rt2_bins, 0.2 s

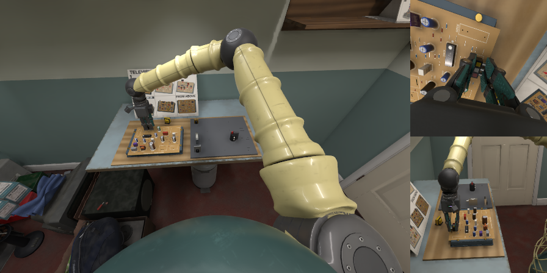R 836 -10 64, 0 1 -100, 93 -36 -1, 21. Camera 122 -35 628, 63 -29 -72, -42 -91 0

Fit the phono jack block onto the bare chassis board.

0 128 128 132 128 128 128 255
